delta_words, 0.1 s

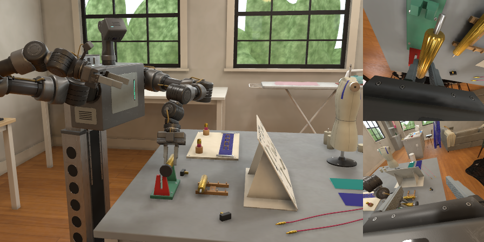R -195 136 1183, 95 32 -4, -3 -2 -100, 110. L -48 477 1377, -5 90 -43, 99 -2 -16, 27. Camera 1326, 0 22 98, 100 1 0

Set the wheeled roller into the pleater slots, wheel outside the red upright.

R left 1 away 1 L left 21 down 6 away 6 tipleft 1 close 11
